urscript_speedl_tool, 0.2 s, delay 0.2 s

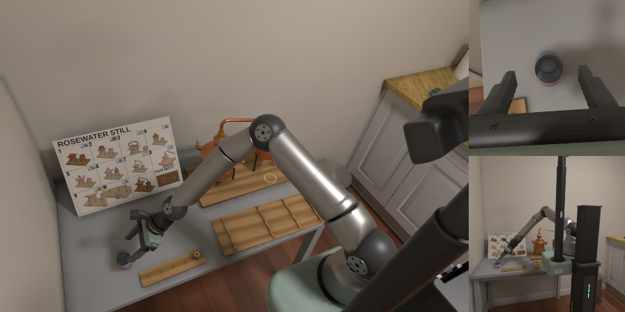R -255 939 496, -64 73 -23, -33 0 94, 72. Base. Camera 1038, 6 70 71, 100 -9 0

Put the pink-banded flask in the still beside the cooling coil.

speedl(in_tool([-0.034, 0.001, 0.111, 0.00, 0.00, 0.00]), a=5)
rq_move(88)
set_base([0.000, 0.000, 0.00])
